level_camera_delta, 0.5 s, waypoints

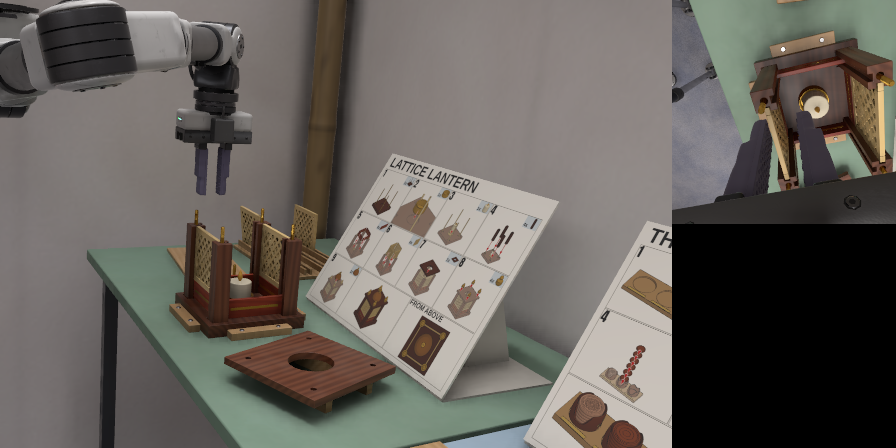R -182 216 1172, 0 100 1, 87 0 49, 22. Base. Camera 420, 2 22 98, 100 -9 0

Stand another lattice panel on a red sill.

R517511688500500500500 B500500500
